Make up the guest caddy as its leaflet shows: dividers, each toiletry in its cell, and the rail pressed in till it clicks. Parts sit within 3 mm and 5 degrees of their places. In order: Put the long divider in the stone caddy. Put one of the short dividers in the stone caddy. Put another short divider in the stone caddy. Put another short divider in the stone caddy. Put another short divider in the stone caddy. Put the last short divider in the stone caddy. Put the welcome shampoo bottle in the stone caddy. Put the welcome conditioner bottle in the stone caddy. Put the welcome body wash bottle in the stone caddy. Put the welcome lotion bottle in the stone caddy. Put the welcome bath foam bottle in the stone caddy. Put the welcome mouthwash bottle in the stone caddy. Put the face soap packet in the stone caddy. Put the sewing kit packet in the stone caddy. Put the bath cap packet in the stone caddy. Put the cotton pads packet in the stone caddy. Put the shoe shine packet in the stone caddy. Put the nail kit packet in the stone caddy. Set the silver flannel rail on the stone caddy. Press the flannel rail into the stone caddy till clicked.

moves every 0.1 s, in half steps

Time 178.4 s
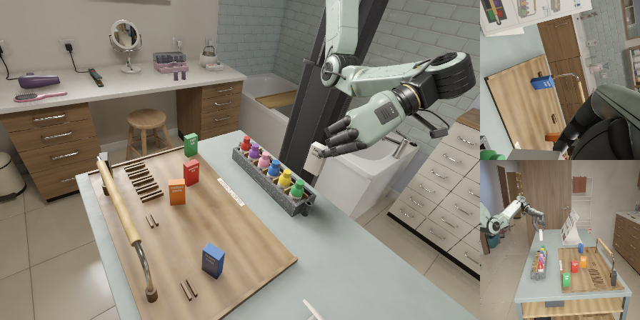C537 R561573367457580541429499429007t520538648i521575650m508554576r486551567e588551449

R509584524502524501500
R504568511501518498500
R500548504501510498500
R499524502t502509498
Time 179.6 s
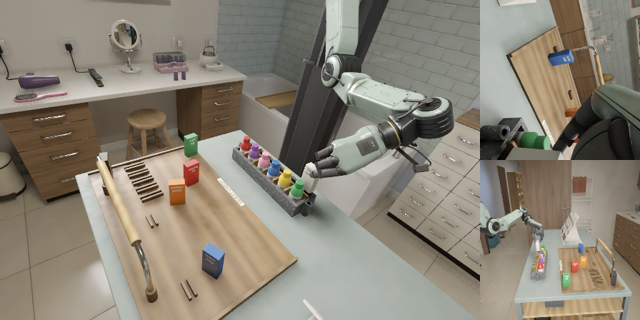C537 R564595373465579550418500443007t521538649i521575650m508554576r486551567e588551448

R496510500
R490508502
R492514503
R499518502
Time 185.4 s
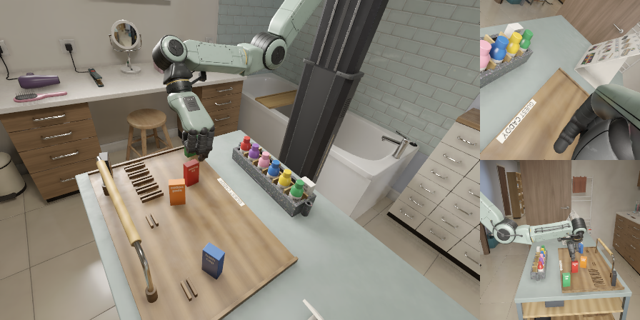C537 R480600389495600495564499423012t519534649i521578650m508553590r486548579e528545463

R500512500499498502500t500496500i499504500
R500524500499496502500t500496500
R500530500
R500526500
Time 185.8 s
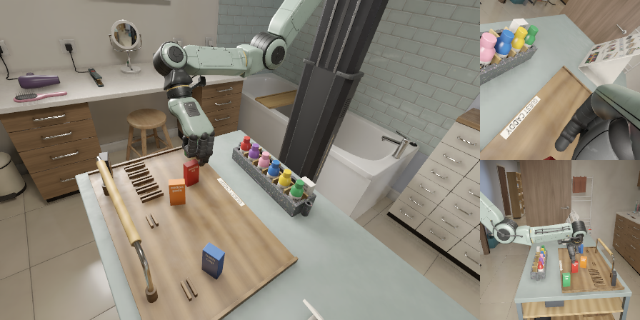C537 R480605389494600495565500424018t519531649i520582650m508553590r486548579e528545463

R500518500
R500512500
hold
hold
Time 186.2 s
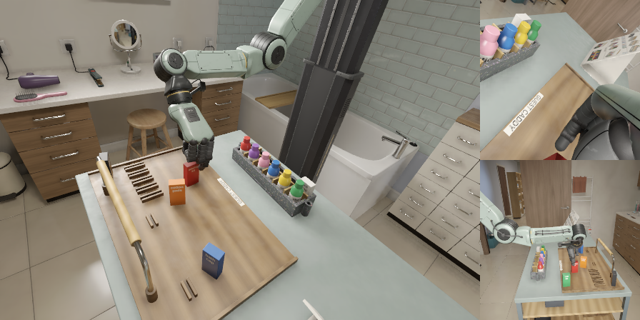C537 R480608389494600495565500424018t519530649i520582650m508553590r486548579e528545463

hold
Rt500504500i500497500
Rt500506500i500495500
hold
Rt500505500i501495500
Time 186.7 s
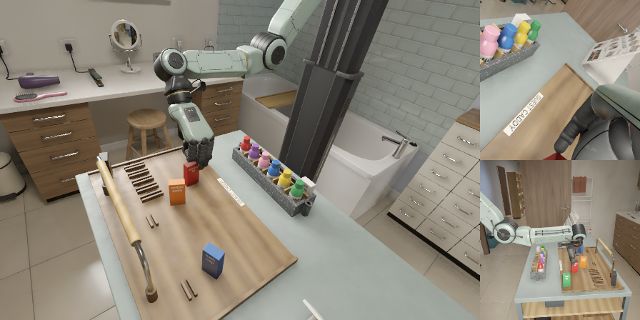C537 R480608389494600495565500424012t519534649i520579650m508553590r486548579e528545463

Rt500504500i501495500
Rt500504500i501495500
Rt500501499i500498499
Rt501505498i501495498m500500498r500500499
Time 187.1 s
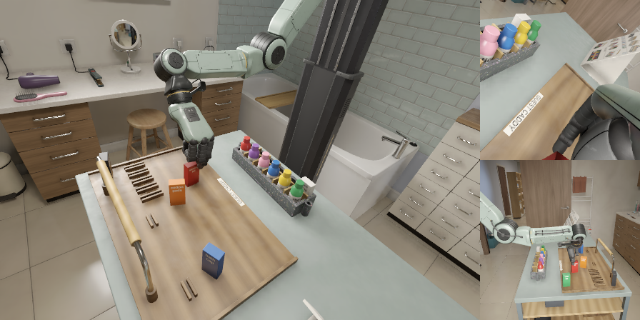C537 R480607389494600495565500424008t519537649i521575650m508553590r486548579e528545463

Rt501509497i501492497m500499496r500500496
Rt501510498i501491498
Rt501509498i501492498m500500496r500500496
Rm500500496r500500497
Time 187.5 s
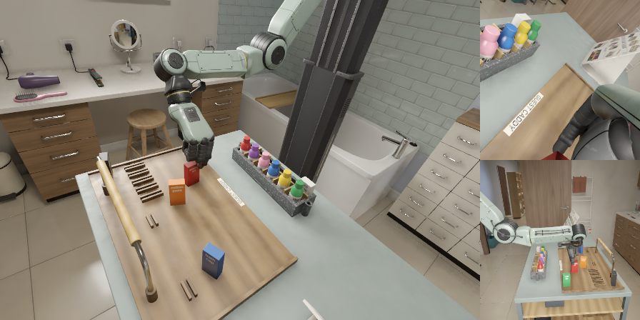C537 R480608389494600495565500424006t520538648i521574650m508552586r486548575e528545463

Rm500500496r500500497
Rm500500496r500501497
hold
R500488500500502500500m500500496r500501497
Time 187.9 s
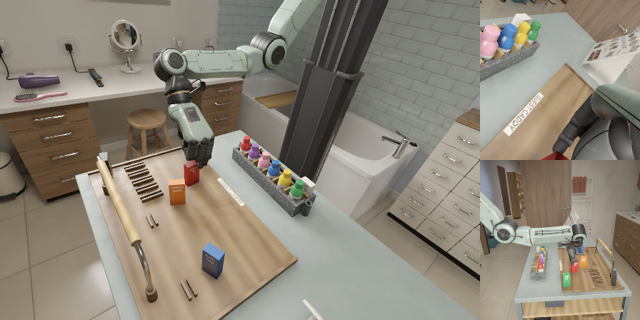C537 R480608389494600495565500424006t520538648i521574650m508552581r486549572e528545463

R500468500500506500500
R505448498500512500500m500500497r500501497
R515432496500520500500
R527428493500528500500m500501498r500502498
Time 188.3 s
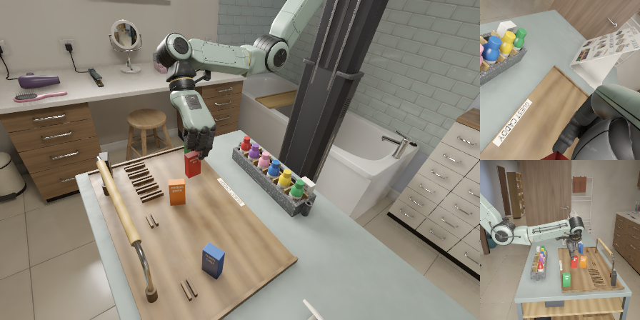C537 R481597388493600495557500418006t520538648i521574650m508552577r486550568e531548465

R542438491500530500500
R553454489500532500500
R562468489500534500500
R566478491501536498500
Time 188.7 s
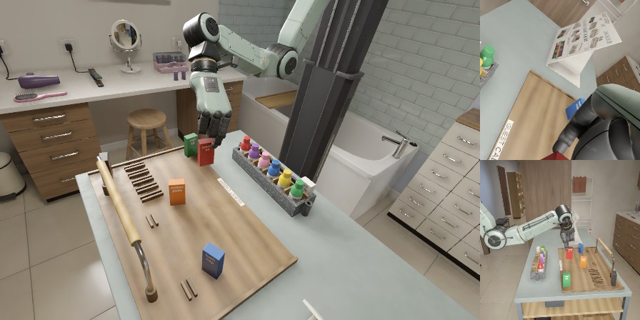C537 R492585386492600497535500406007t520538648i521574650m508553576r486552567e543554469

R565482492500536500500
R563484496500534500500
R562484500500534500500
R561484501500536500500
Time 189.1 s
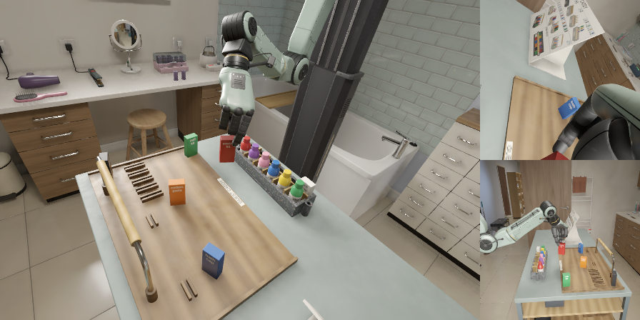C537 R507582385492600499508500400007t520538648i521574650m508553576r486552567e555560475

R559486501500536500500
R558486502500534500500
R558486502500534500500
R558486502500534500500
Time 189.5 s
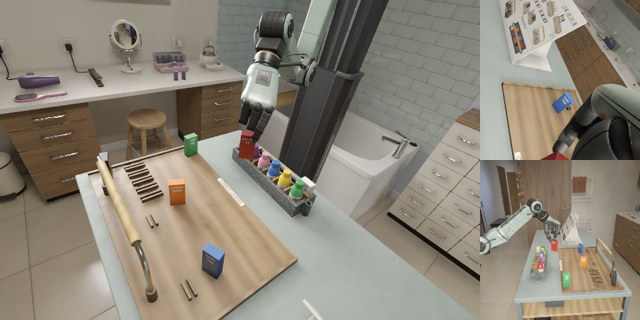C537 R520578386492600502480500402007t520538648i521574650m508553576r486552567e565563480

R559486505500534500500
R561486506502536501500
R562488504502536501500
R564492500500534500500
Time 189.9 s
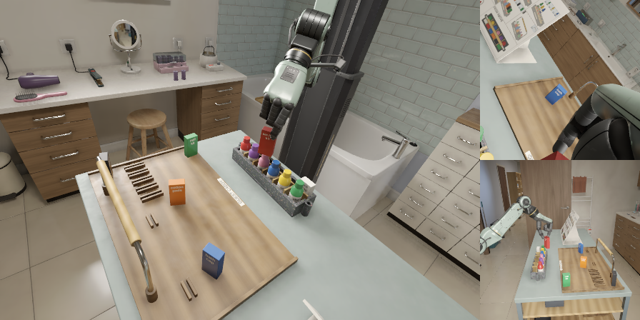C537 R534575387492600504454500411007t520538648i521574650m508553576r486552567e571564483

R566498500500534500500
R565506497500534500500
R562518493501532498500
R554534487503528499500
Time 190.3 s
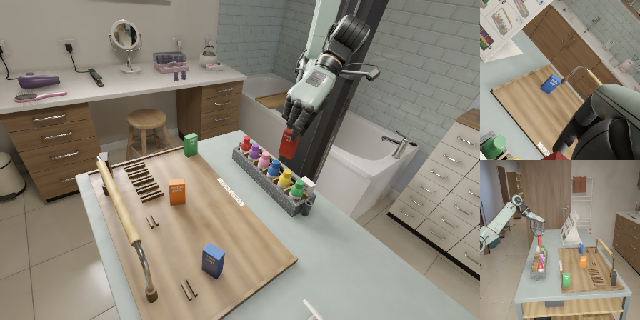C537 R548577387493600505432499427007t520538648i521574650m508553576r486552567e575564482

R543554482502528501500
R530562483500526500500
R517554488501518498500
R507538494501510498500
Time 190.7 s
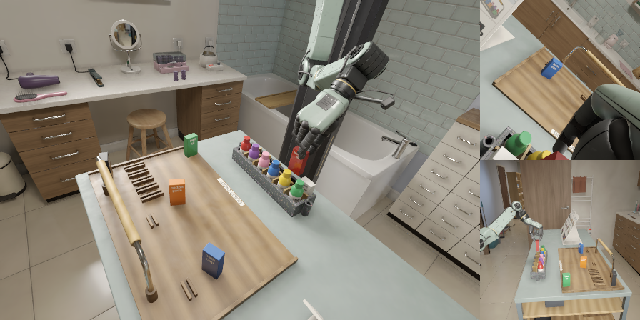C537 R555589383494600508419500441007t520538648i521574650m508553576r486552567e577563480

R500518500
R499504502
hold
hold
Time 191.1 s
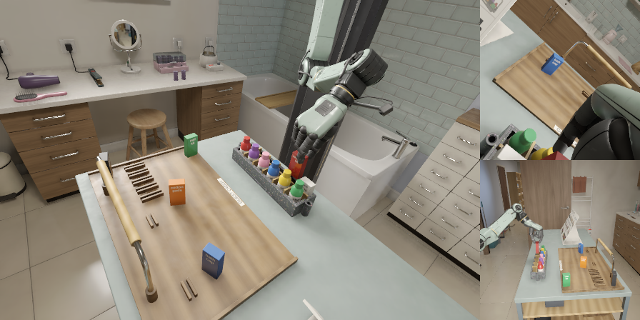C537 R556591383495600508418500442007t520538648i521574650m508553576r486552567e578563481

R498502505491504496500
R495506511483508494500
R495506515481508493500
R495506515482508492500
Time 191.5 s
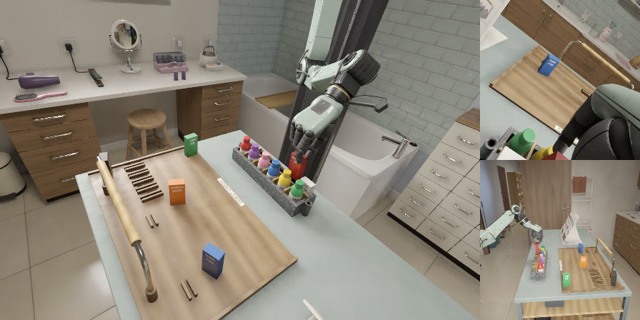C537 R555592385499600498416498446007t520538648i521574650m508553576r486552567e577564487

R495510511485506493500
R495512506491502496500
R491508505t502509498m500501500
R489504506
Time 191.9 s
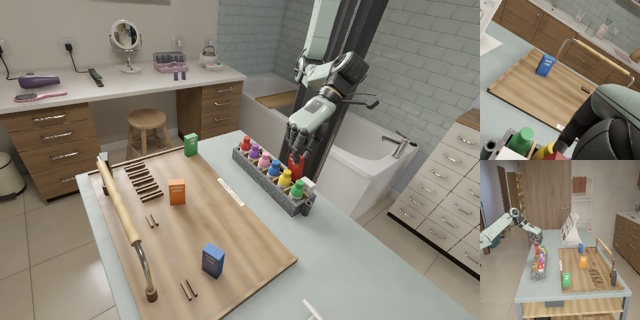C537 R554594386502600490415497448007t520538648i521574650m508554576r486552567e577565493

R495508502505500502500
R503514493510500507500
R514524480518500513500
R521534474525500518500
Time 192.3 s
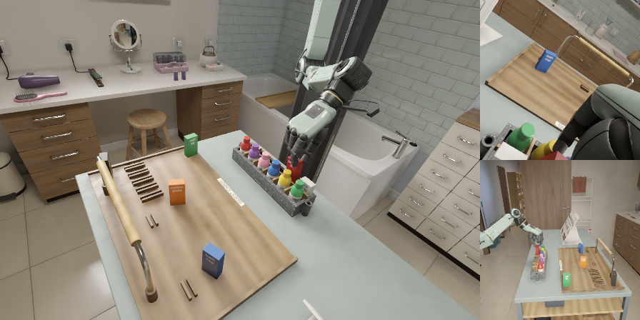C537 R553597386499600496415497448007t520538648i521574650m508554576r486552567e577564488

R517540482518500513500
R507542494
R501532503
R500518504
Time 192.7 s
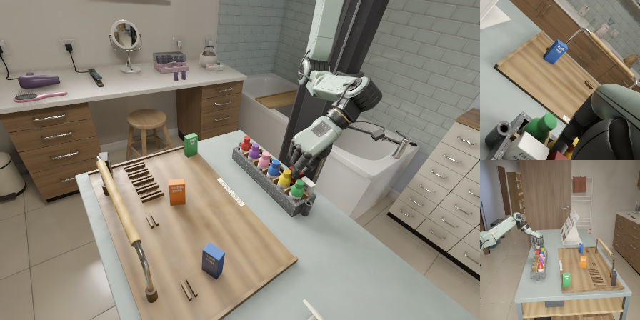C537 R556606383491599507415496448007t520538648i521575650m508554576r486552567e578564484

hold
hold
R501502498
hold
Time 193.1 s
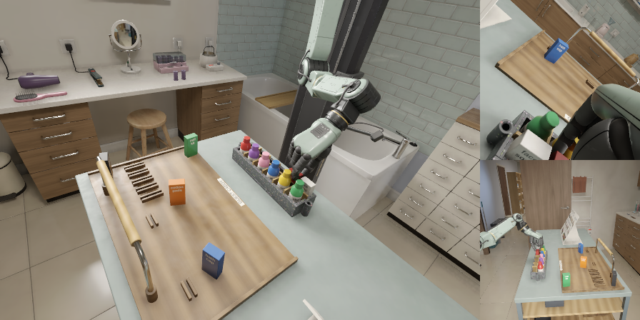C537 R556607383491599507415496448007t520538648i521575650m508554576r486552567e578564484

Rt501506498i501494498
Rt500502499i500498499
Rt500499500i500501500
hold
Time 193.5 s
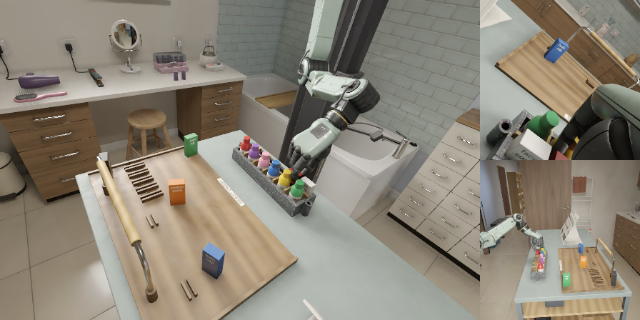C537 R556607383492599507415496448008t520537648i521576650m508554576r486552567e578564484

Rt500499500
Rt500499500i500501500
Rt501498500
Ri500501500
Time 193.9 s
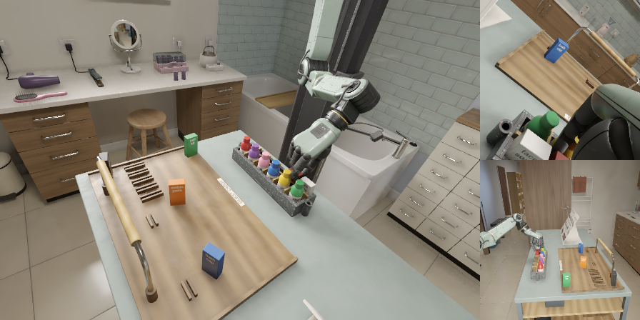C537 R556607383492599507415496448010t520536648i521577650m508554576r486552567e578564484

Rt500499500m500500501r500499501
Rt499499500m500499506r500498506
Ri499501500m500498509r500497508
R500496500m500499508r500497508
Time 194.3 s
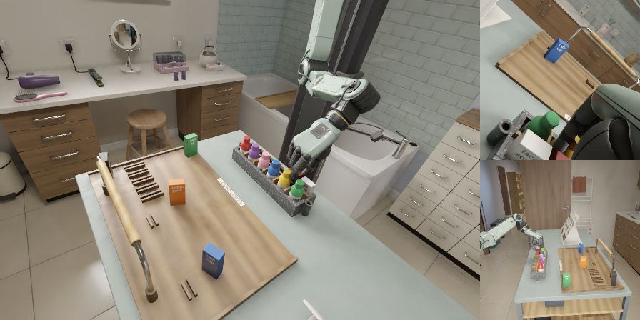C537 R556607383491599507415496448012t520535648i521578650m508553579r486550571e578564484

R500482500m500501504r500499506
R498468499m500500503r500500504
R489460486500496500500m500499504
R474460470500492500500m499499504r500500502
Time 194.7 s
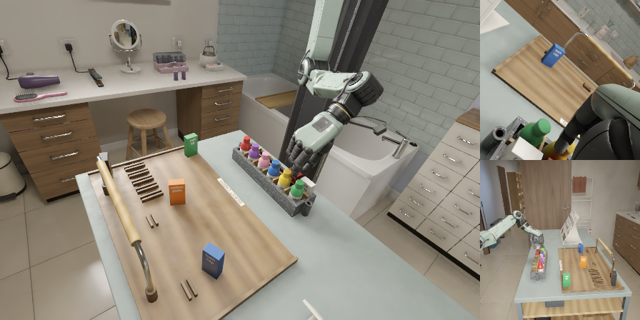C537 R555601382491599506416496447012t520534648i520578650m508552587r486548579e578564482

R457464450501488498500r500500501
R443468432501484498500
R436474424499480497500
R434480424499478497500
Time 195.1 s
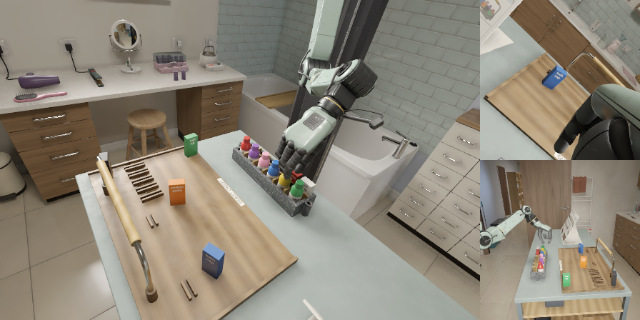C537 R544594368492600506423498437012t520534648i520579650m508552589r486548580e575561470

R436482424499476497500
R436484424499476497500
R434486424498480499500
R435486422498482499500
